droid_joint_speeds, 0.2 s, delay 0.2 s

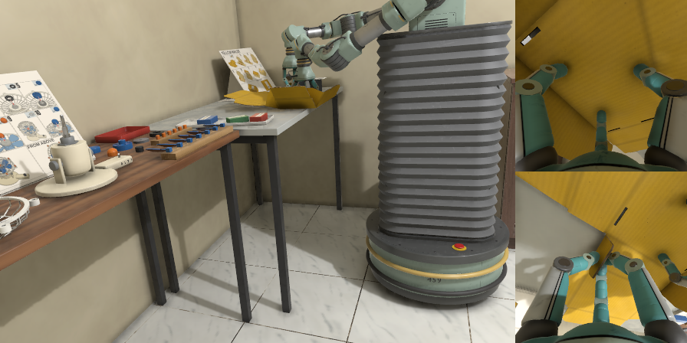R joints 77 26 -80 62 110 -102 -22, 631 -208 824, 4 4 -100, 3 100 4, 0, tips 0 -10 146, 5 4 146, -6 4 146. L joints 57 -8 -54 62 89 -131 -82, 532 -69 777, -1 0 -100, 100 -5 -1, 106, tips 0 60 147, 53 -31 146, -53 -30 147. Torso joints 325. Base. Camera 66 1673 1029, 37 -88 -30, -93 -36 -10

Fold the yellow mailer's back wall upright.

[0.09, 0.05, -0.35, 0.52, -0.14, 0.07, 1.11, 1.00, 0.000, 0.000, 0.000, 0.000, 0.000, 0.000, 0.000, 0.000, 0.000, 0.01, 0.00, 0.00, 0.00, 0.02, -0.02, 0.02, 0.36, 0.000, -0.032, 0.000, -0.017, 0.001, -0.006, 0.043, 0.008, -0.002, -0.007, 0.000, 0.000, 0.00]
